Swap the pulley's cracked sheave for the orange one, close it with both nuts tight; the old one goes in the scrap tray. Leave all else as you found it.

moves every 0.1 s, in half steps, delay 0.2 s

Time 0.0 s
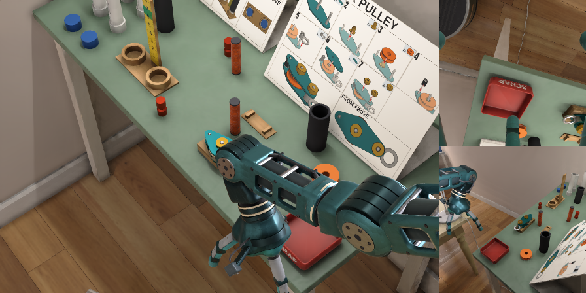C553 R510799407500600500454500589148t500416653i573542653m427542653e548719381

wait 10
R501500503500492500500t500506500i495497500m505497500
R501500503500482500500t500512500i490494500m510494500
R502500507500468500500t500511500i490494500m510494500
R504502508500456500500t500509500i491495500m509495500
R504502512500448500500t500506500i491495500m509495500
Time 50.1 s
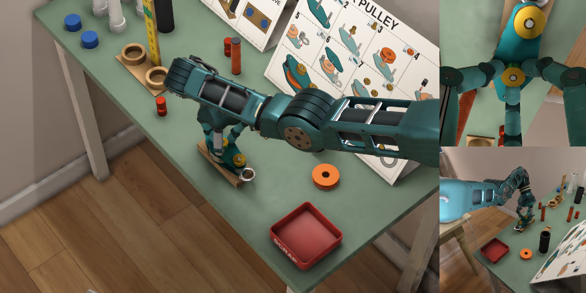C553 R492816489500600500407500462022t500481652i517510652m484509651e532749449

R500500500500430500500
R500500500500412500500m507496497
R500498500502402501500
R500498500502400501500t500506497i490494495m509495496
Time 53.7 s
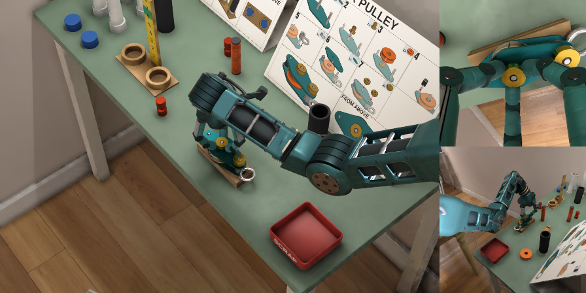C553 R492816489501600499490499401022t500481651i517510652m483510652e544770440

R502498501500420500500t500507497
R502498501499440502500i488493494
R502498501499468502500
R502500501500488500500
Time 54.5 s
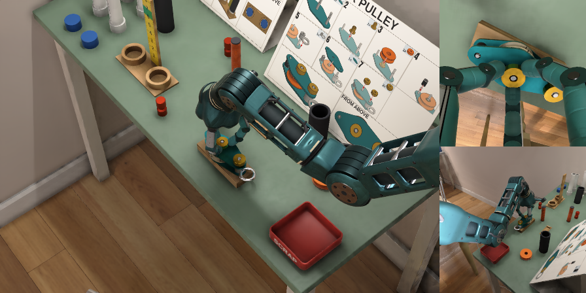C553 R492816489500600500558500419022t500481651i517510652m483510651e554778439

R500500500500524500500t500499500i501500500m499500500
R500500500498542499500i501501500
R500500500498568499500t500498499i501501499m499501499
R500500500500588500500t500498500i502501500m499501500
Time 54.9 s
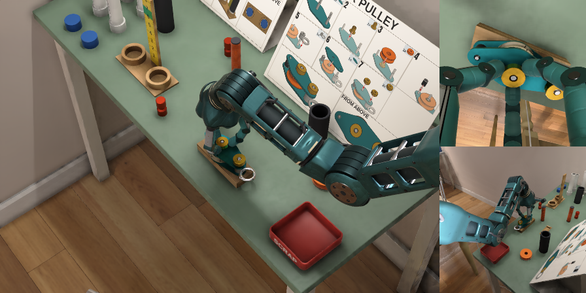C553 R492816489500600500549500413025t500480652i518511652m482510652e554777439

R498500499500598500500t500498500m499501500
R500500500500600500500
R500500500501602498500
R499500502501600498500t500500501i499499501m501499501
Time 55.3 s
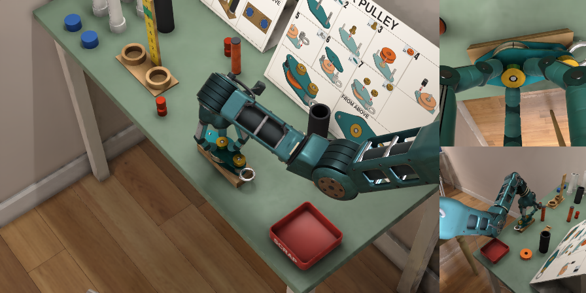C553 R492816489499600499489499401028t500478651i520511652m481511652e547773439

R497498500500600500500t500502501i497498500m503498501
R500498500500596500500t500503501i496498500
R502498501498580499500t500501500i497498499m502499499
R502498501498560499500t500505498i492496497m507496497
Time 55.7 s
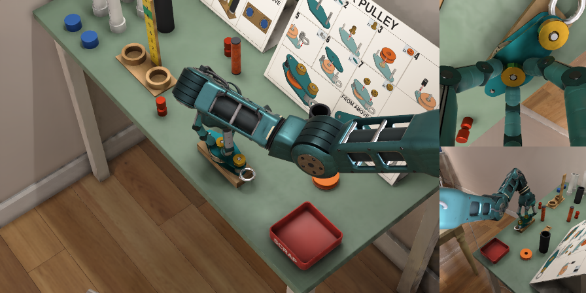C553 R492816489499600500427499432026t500479652i519511653m482511653e538761443

R500500500500530500500t500509496i487493494m512493494
R500500500500506500500t500510496i486492493m513492493
R500500500500480500500t500505497i490494495m508495495
R500500500500456500500m508495496
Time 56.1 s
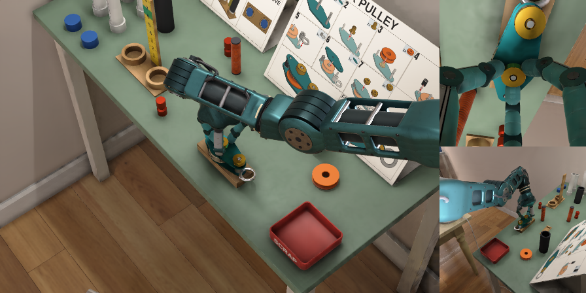C553 R492816489500600500408500461022t500481652i517510652m483510652e532750449

R497498500500430500500t500505498
R499498502500412500500
R500498500502402501500
R500500500502398501500t500507497i490494495m509495496
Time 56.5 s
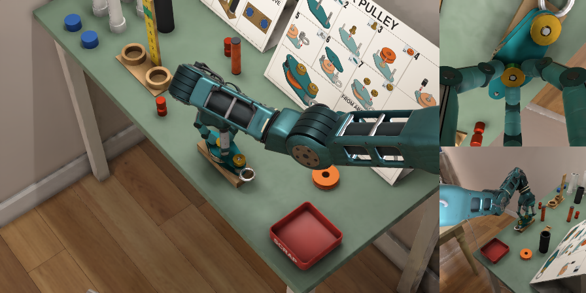C553 R492816489500600499428500431022t500480652i517510652m484509652e535757445

R500500500500398500500t500508497i488493494m510494495
R502500501500400500500t500509496i487492493m512493494
R502500501500400500500
R502500501502402501500t500508496
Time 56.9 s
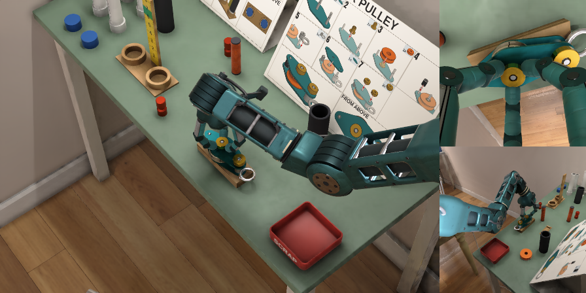C553 R492816489500600499490499400022t500481652i517510652m484509652e545770440

R502498501502420501500
R502498501499442502500t500506497i490494495m509495495
R500500503499468502500t500502500i497498499m503498499
R500500503500494500500t500499500i501500500m499500500
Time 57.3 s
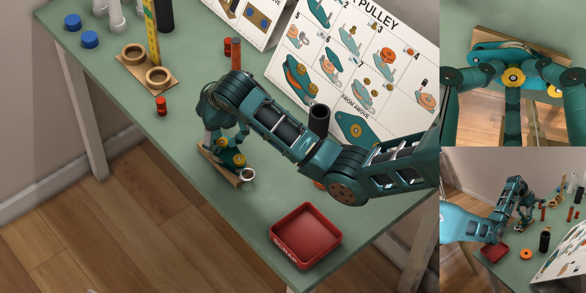C553 R492816489500600500550500413022t500481651i517510652m484509652e553777439

R500498500500522500500i501501500
R500500500498544499500t500498500i502501500m499500500
R500502500498568499500t500497500i502501500m499501500
R500502500498588499500i502501500m498501500
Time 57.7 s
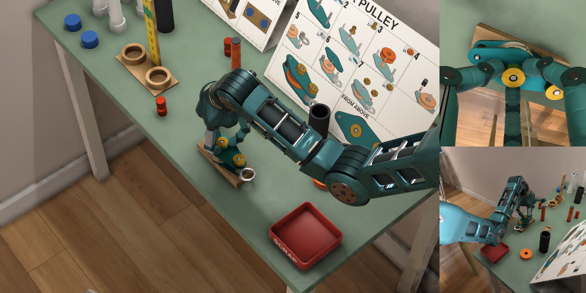C553 R492815489500600500549500413026t500480652i519511652m482511652e553777439

R498500499500600500500m498501499
R500500500501602498500t500499500i502501500
R500500500501602498500t500498500m498501500
R500498500500600500500t500501501i497498500m501499501
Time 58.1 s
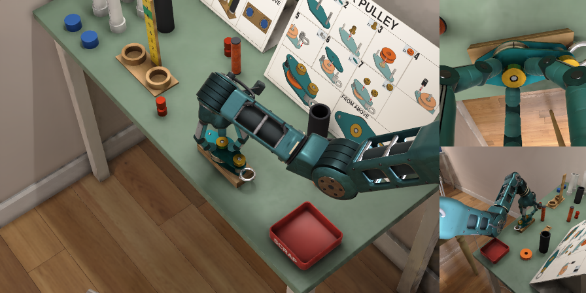C553 R492816489499600499489499401030t500477652i521512652m480512652e547773439

R500498500500600500500t500503501i496497500m503498501
R500498500500596500500t500504500
R500498500501580498500t500502499i498499499m502499499
R500498500498560499500t500504498i494496497m506497497
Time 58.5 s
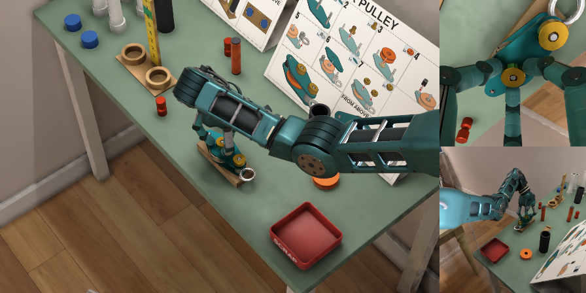C553 R492816489499600500427499432027t500478653i519511653m481511653e538762443

R499500502498530499500t500508496i489493494m510494494
R499500502500506500500t500507497i490494495m509495496
R500498500500478500500m507496497
R500498500500456500500
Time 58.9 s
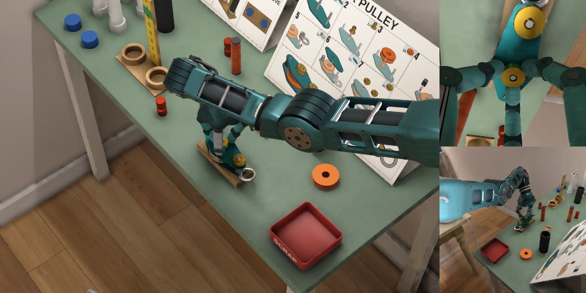C553 R492816489500600500408500462023t500480651i517510652m484510651e532749449

R499500502500430500500
R499500502500412503500
R500498500500402503500
R500498500502400501500t500507497i489494495m508496496
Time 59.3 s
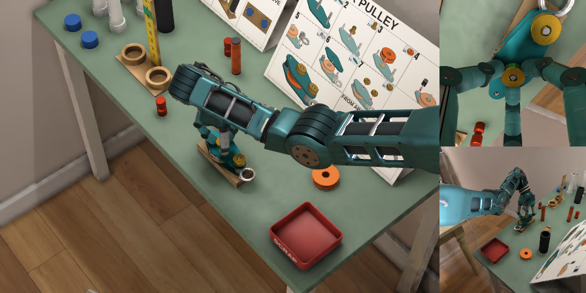C553 R492816489500600499428500431023t500480651i517510652m484509651e535757445

R500500500501400498500t500508497i488493494m509495495
R500500500500400500500t500509496i487492493m511494494
R502500501500400500500m511494495
R502500501502402501500i487492493
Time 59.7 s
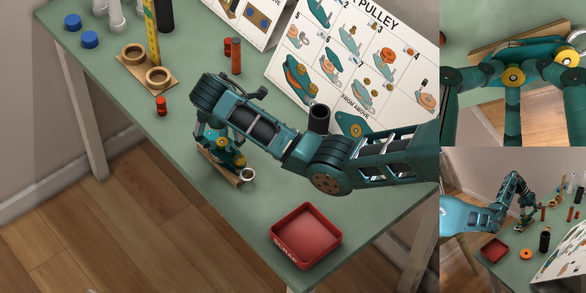C553 R492816489500600499490499400022t500481651i517510652m484509651e545770440

R502498501502418501500
R502498501500442500500
R500500503500468500500
hold
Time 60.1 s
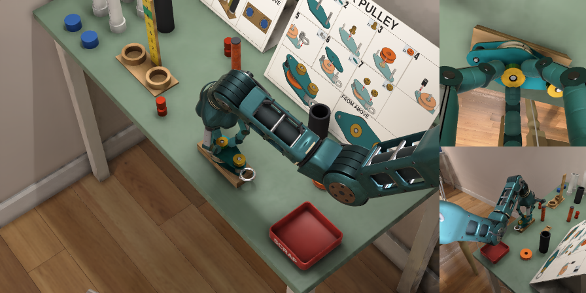C553 R492815489500600500550500414022t500481651i517510652m483510651e553777439

hold
hold
Rt500506498i490494496m509495496
R502498501500508500500t500502500i497498499m503498499
R500500500500524500500t500499500i501500500m499500500
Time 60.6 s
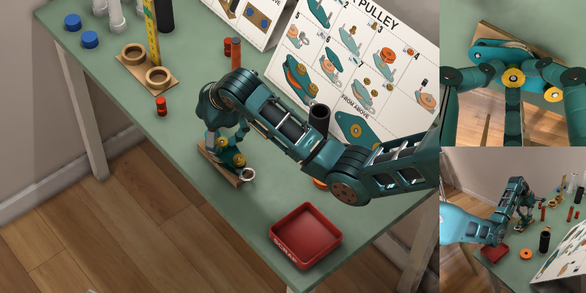C553 R492816489500600500558500419022t500481651i517510652m483510652e554778439

R500500500498544499500t500499500
R500500500498568499500t500498499i502501499m499501499
R500500500498590499500t500497500m498501500
R500500500500600500500t500498500i502501500
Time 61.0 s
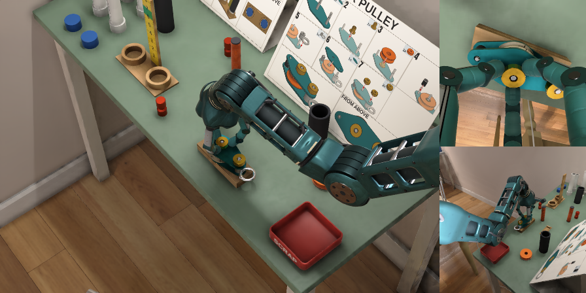C553 R492815489500600500545500411025t500480652i518511652m482510652e553777439

R500500500501602498500
R500500500501600498500t500499500m499501500
R500500500500600500500t500500501i499500501m501499501
R500500500500600500500t500503501i497498501m503498501
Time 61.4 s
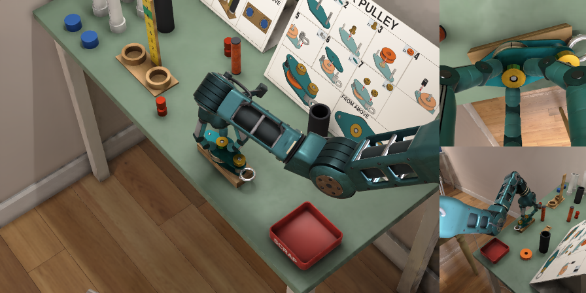C553 R492816489500600499480499402029t500478651i520511652m480511652e545771440

R499498502500598500500t500503501
R499498502500582497500t500501500i498499499m502499499
R502498501498558499500t500504498i493496497m506496497
R500498500500530500500t500508496i488493494m511494494
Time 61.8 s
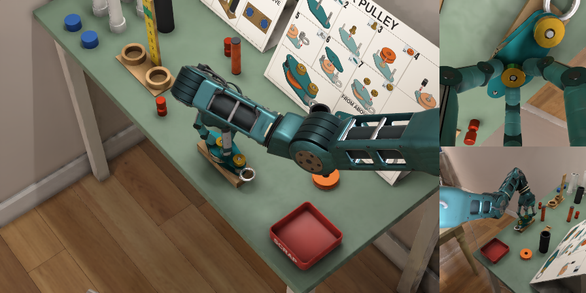C553 R492816489499600500421499438026t500479653i519511653m482510653e536758445

R500500500500506500500t500508496i488493494m511494494
R500500500500480500500t500505498i491495496m508495496
R500498500500456500500
R500498500500430500500
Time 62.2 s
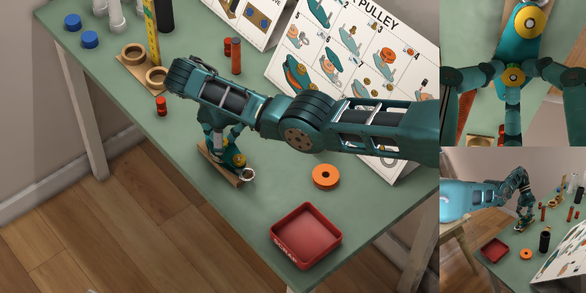C553 R492816489500600500408500461022t500481651i517510652m484509652e532750449

R500500500500410500500
R500500500500402500500
R500500500502400501500t500507498i490494495m509495496
R502500501502400501500t500508497i488493494m510494495
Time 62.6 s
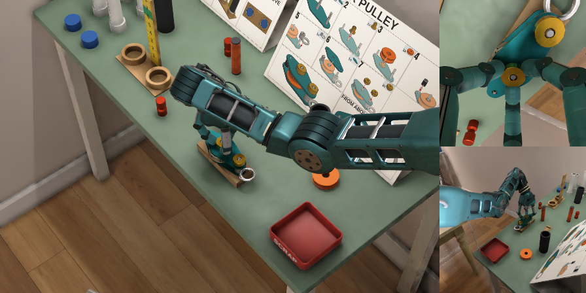C553 R492816489500600499434499425022t500481652i517510652m484509652e538761444

R502500501500398500500t500509496i487492493m512493494
R502500501500398500500t500508496
R502500501500402500500
R502500501500420500500
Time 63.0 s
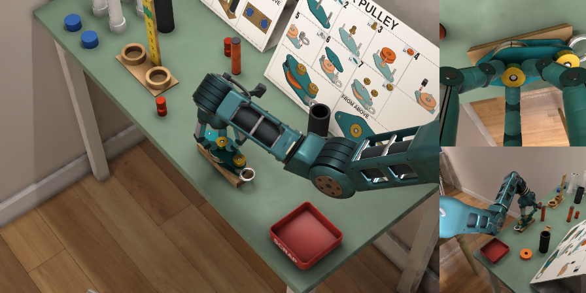C553 R492815489500600499499499400021t500481652i517510652m484509652e547773439

R502498501499442502500t500506497i490494495m509495495
R502500501499470502500t500502500i497498499m503498499
R502500501500494500500t500499500i501500500m499500500
R502500501500520500500t500499500i501501500
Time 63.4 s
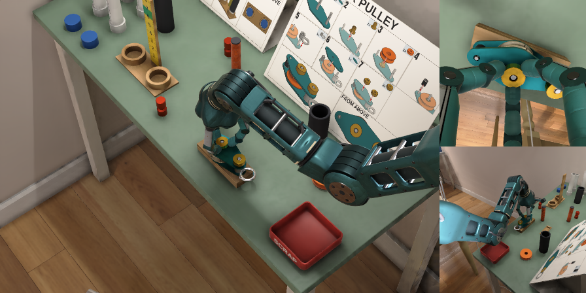C553 R492815489501600500554500416021t500481651i517510652m484509652e553777439

R502500501500544500500t500498500i502501500m499501500
R500500500498570499500t500498500i502501500m499501500
R500500500498588499500t500497500i503501500m498501499
R498500499500598500500
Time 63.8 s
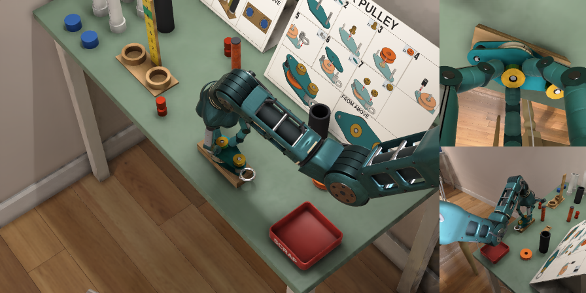C553 R492815489500600500545500411026t500480652i518511652m482511652e553777439

R500500500500600500500m498501500
R498500499500602500500t500499500
R499500502501602498500t500501501i498499500m501500501
R499500502501600498500t500504500i496498500m503498500
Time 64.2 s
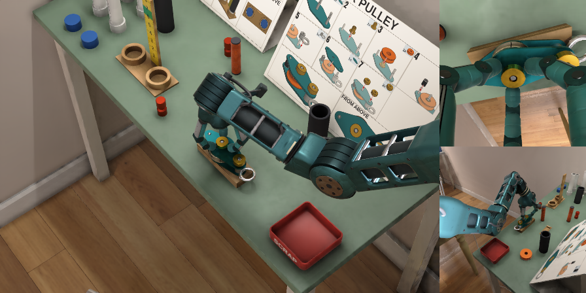C553 R492815489499600499481499402031t500477652i521512652m480512652e545771440

R499498502500596500500t500504500m504498500
R500498500500580500500t500501500i499499500m502499500
R502498501498560499500t500504498i495497497m505497497
R500498500498532499500t500508497i490494495m510495495
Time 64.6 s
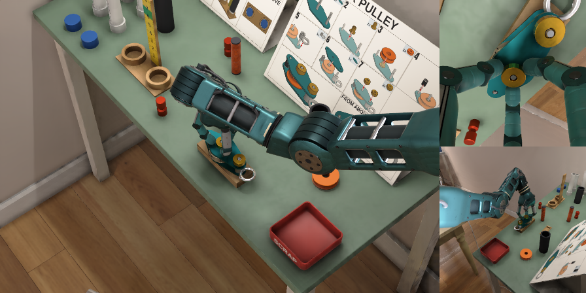C553 R492816489499600500422500438026t500479652i519511652m482511652e536758445

R500498500500506500500t500508497i489494495m510494495
R500498500500478500500t500505498i492495496m507496497
R500498500500456500500
R500498500499430502500
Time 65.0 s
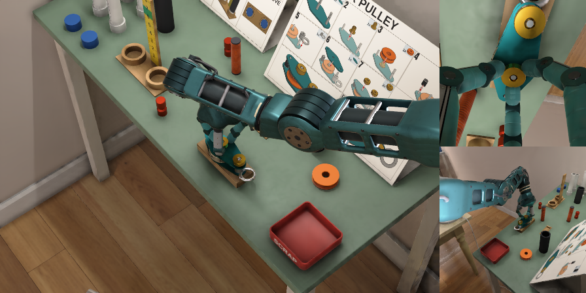C553 R492816489500600500408500461022t500481652i518510652m484509651e532750449

R500500500499412502500i492495496
R500498500502402501500
R500498500502398501500t500506497i490494495m509495496
R502500501502398501500t500508496i488493494m510494495
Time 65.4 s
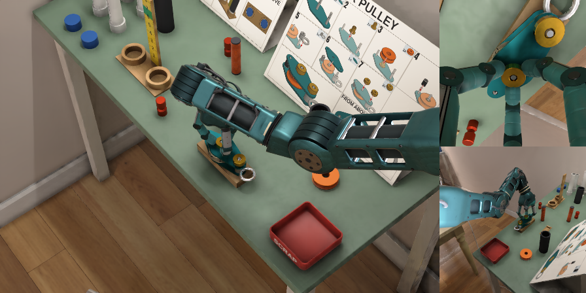C553 R492816489500600499434499425022t500481652i517510652m484509651e538761444

R502500501500398500500m511494494
R502498501500400500500
R502498501500404500500
R502498501502420501500
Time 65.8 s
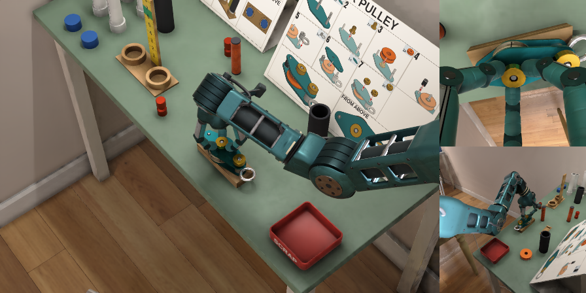C553 R492815489500600499500499400022t500482651i517510652m484509651e547773439

R502498501502440501500
R502498501499466502500
hold
hold
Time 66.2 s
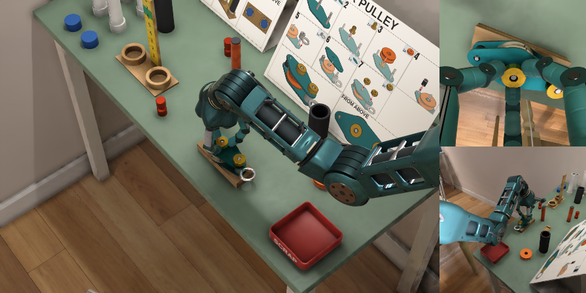C553 R492815489501600500554500416022t500482651i517510652m484509651e553777439

R500500500500502500500
hold
hold
Rt500505497i491495495m508496496
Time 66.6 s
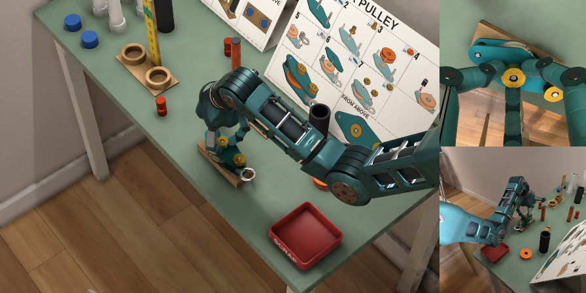C553 R492815489500600500559500419022t500482651i517510652m484509651e554778439

R502498501498506499500t500502499i497498499m503499499
R502498501500524500500t500499500i501500500m499500500
R499500502500544500500t500499500i501501500
R500500500500568500500t500498500i502501500m499501500
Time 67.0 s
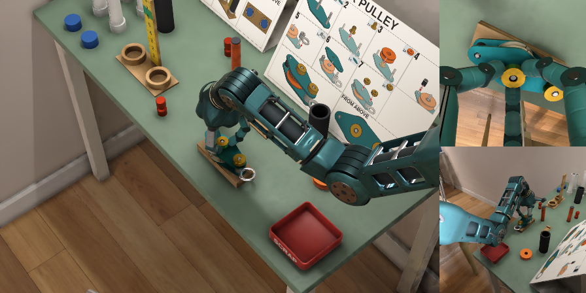C553 R492815489500600499556499417023t500481651i517510652m483510651e554778439

R500500500498588499500t500498500i502501500
R500500500500598500500m499501499
R500500500501600498500
R498500499501600498500
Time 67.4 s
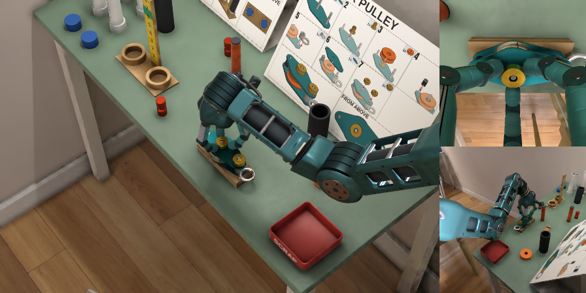C553 R492815489500600499508499400028t500479651i520511652m481511652e549775439

R498498499500600500500t500500501i498499500m500500501
R500500500500602500500t500502501i496498500m501499501
R499500502500598500500t500503501m502499501
R500498503498580499500m503498500
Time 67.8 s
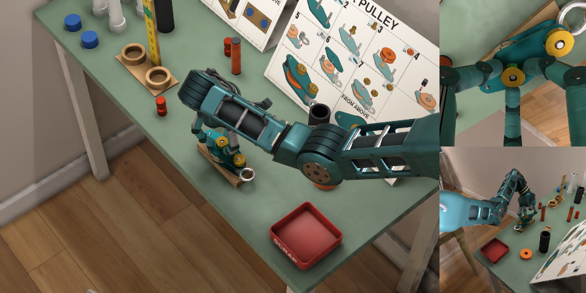C553 R492815489499600500440499420028t500478652i520511652m480511651e540765442

R502498501498558499500t500501499i498499499m501499499
R500498500500530500500t500505497i492495496m506497497
R498498499500506500500t500508496i487493493m510494495
R498500499500480500500t500506498i490494495m507496497
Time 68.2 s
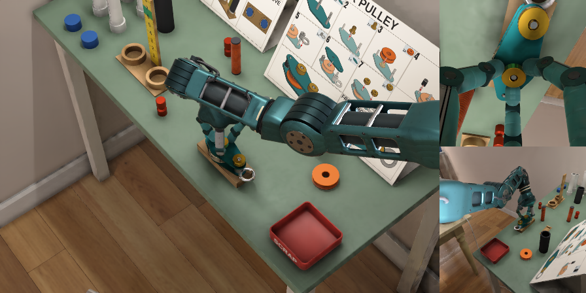C553 R492815489500600500408500460025t500480652i518511653m482510652e533751448

R499500502500456500500
R499498502500430500500
R500498500500412500500
R500500500502402501500t500506497i490494495m507496497
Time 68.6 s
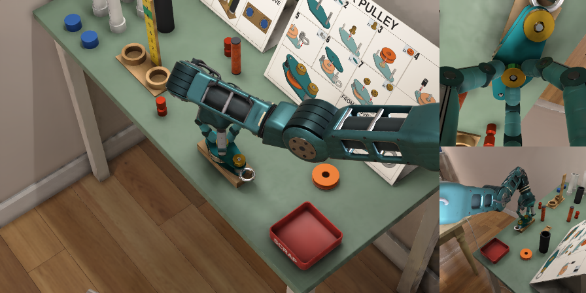C553 R492815489500600499418500443023t500481652i517510652m483510651e534754447

R500500500502400501500t500507497i489494495m509495496
R500500500500400500500t500508496i487493493m510495495
R500500500500398500500i486493493m511494495
R502500501500398500500
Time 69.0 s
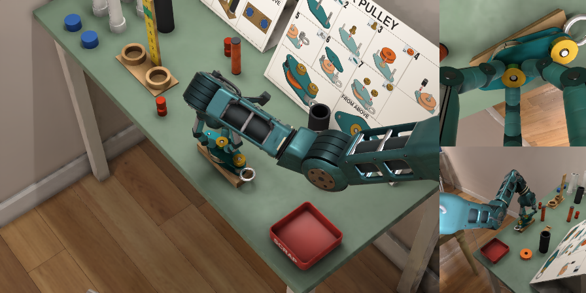C553 R492815489500600500473500404022t500482652i517510652m483510651e542768441

R502498501500402500500m511495495
R502498501500420500500m511495495
R502500501500442503500t500506497i490495495m508496496
R502500501500470503500t500502499i497498499m503499499
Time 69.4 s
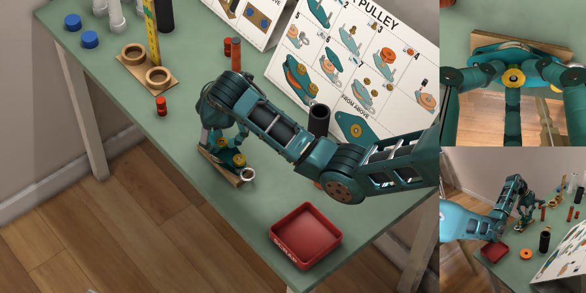C553 R492815489501600500541499409022t500482651i517510652m483510651e551776439

R502498501500494500500t500499500i501500500m499500500
R502500501498520499500t500499500i501501500
R500500500498544499500t500498500i502501500m499501500
R501500498500570500500t500498500i502501500m499501500
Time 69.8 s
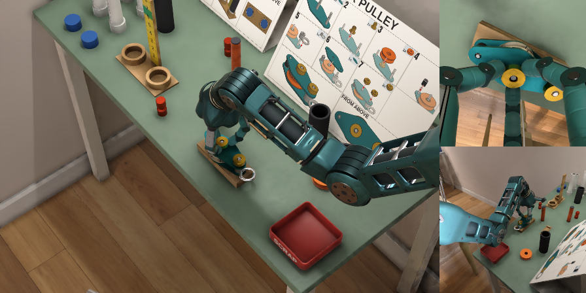C553 R492815489500600500556500417025t500481651i518510652m482511652e554778439

R501500498500588500500t500498500
R498500499500598500500
R499500502500600497500t500498500i501501500
R499500502500602497500t500497500m499501500
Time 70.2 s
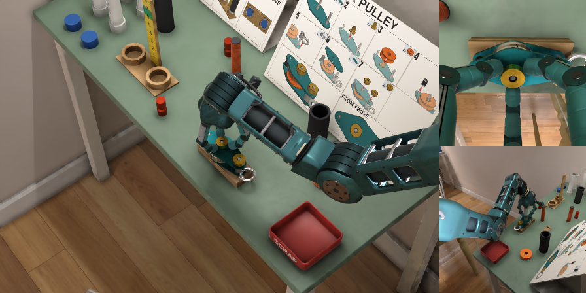C553 R492815489499600499508499400029t500478651i520511652m480511652e550775439

R500500500500600500500t500501501i498499500m501499501
R500498500500600500500t500503501i496498500m503498501
R500498500500596500500
R499498502501582498500t500501499i498499499m502499499
